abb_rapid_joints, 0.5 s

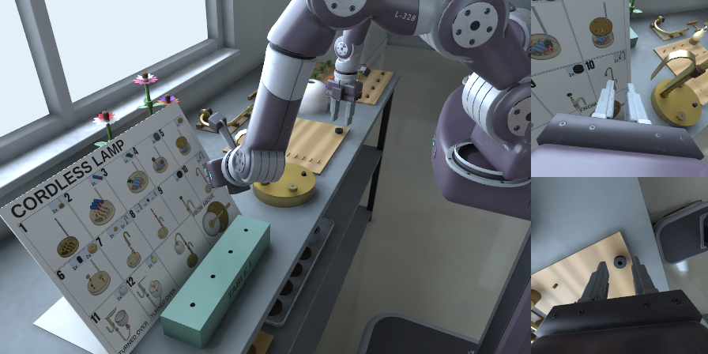R joints 19 55 2 106 0 17 -94, 436 -316 855, 0 0 -100, -97 25 0, 39. L joints 26 42 23 101 109 51 17, 542 244 954, 68 -48 -55, -57 -82 1, 20. Torso joints 753. Base. Camera 140 864 1421, 36 -76 -55, -90 -43 0
T_ROB_R: MoveAbsJ [18.7,54.6,1.7,106.5,-0.2,17.0,-94.1], vmax, fine, tool0;
T_ROB_R: g_MoveTo 39.2;
T_ROB_L: MoveAbsJ [26.5,41.7,23.2,100.7,108.7,50.8,17.1], vmax, fine, tool0;
T_ROB_L: g_MoveTo 20.3;
Set_torso [753.3];
Set_base [0.0,0.0,0.0];

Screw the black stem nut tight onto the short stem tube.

T_ROB_R: MoveAbsJ [18.7,55.0,1.8,106.0,-0.2,17.1,-94.1], vmax, fine, tool0;
